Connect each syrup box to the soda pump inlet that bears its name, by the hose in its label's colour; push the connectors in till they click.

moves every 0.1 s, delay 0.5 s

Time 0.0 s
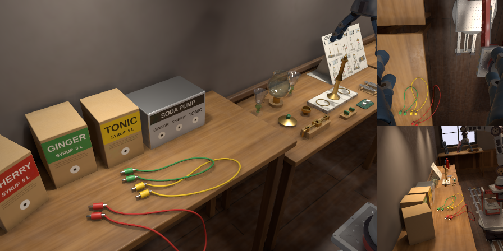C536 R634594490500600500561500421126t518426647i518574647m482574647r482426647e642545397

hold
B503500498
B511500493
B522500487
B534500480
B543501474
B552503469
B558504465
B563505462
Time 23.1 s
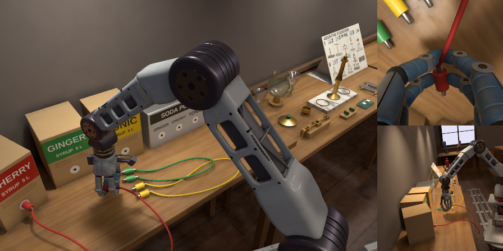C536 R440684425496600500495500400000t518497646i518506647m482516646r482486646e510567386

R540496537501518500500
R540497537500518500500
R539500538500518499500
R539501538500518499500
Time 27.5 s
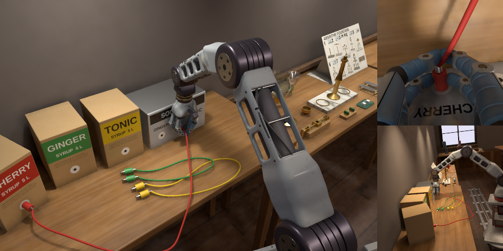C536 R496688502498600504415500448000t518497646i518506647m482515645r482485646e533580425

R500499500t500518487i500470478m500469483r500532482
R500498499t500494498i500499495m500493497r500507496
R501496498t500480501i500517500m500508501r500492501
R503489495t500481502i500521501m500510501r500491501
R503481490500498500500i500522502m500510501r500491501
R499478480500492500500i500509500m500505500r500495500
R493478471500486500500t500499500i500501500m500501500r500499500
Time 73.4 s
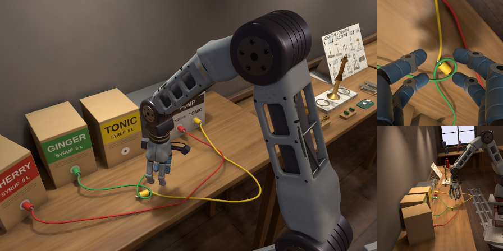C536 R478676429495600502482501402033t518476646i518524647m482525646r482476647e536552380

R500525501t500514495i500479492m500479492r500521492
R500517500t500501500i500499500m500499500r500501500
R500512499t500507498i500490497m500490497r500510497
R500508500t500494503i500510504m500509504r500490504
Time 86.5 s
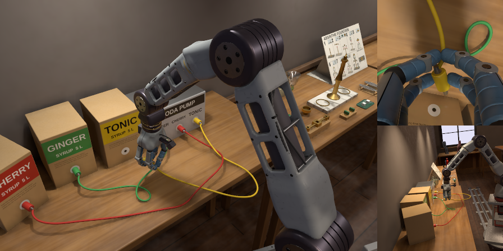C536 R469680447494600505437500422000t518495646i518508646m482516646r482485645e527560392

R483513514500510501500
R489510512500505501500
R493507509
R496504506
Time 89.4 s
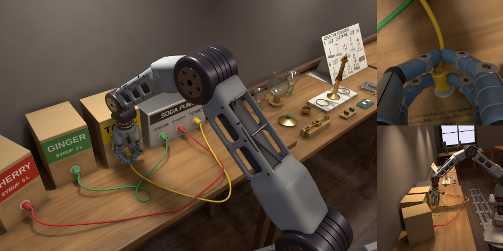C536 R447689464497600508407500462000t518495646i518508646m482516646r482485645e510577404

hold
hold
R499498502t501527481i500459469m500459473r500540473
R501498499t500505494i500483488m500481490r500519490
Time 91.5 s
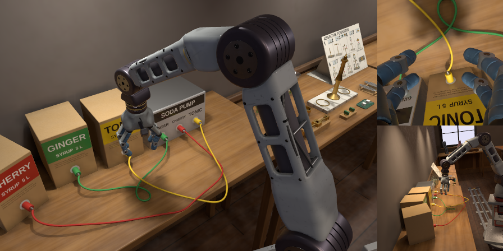C536 R463658443496600509407500462060t518462647i518538647m482539647r482461646e530555383

hold
hold
hold
hold
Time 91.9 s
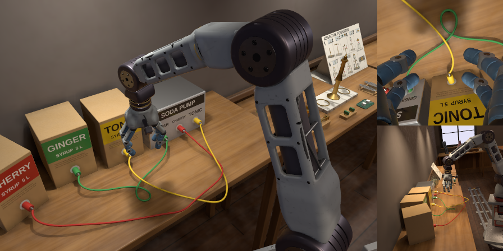C536 R466653438496600509407500462060t518462647i518538647m482539647r482461646e536552378

hold
hold
hold
hold
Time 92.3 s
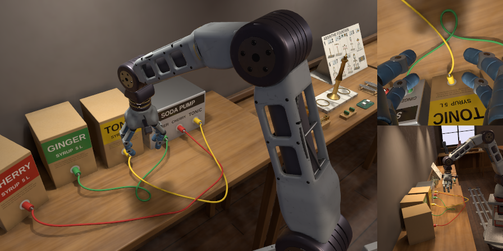C536 R466653438497600509407500462060t518462647i518538647m482539647r482461646e536552378

hold
hold
hold
hold
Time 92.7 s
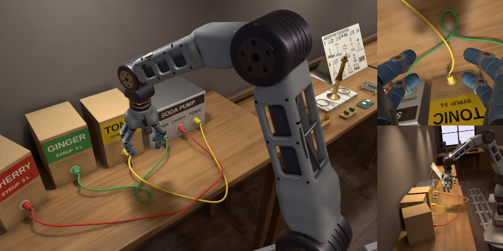C536 R466653438497600509407500462060t518462647i518538647m482539647r482461646e536552378

done
